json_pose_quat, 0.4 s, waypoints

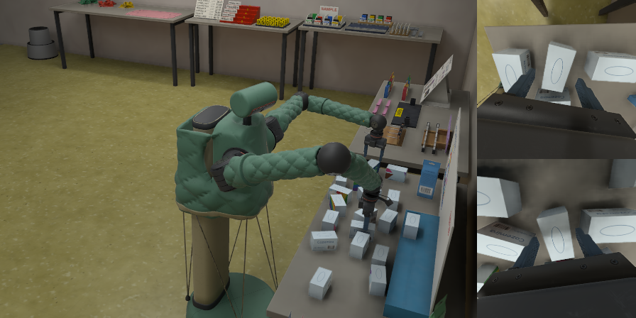R 642 17 82, 0 0 -100, 10 -99 0, 72. L 563 645 107, -1 0 -100, 97 -24 -1, 79. Base. Camera 826 -1901 1334, -35 82 -46, 92 39 1
{"right": {"position": [0.642, 0.017, 0.082], "rotation": [0.001, -0.999, -0.052, 0.000], "gripper": 0.072}, "left": {"position": [0.563, 0.645, 0.107], "rotation": [0.003, -0.788, -0.615, 0.001], "gripper": 0.079}, "base": [0.000, 0.000, 0.000]}

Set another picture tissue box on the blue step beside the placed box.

{"right": {"position": [0.642, 0.016, 0.037], "rotation": [0.000, -0.999, -0.050, 0.002]}}
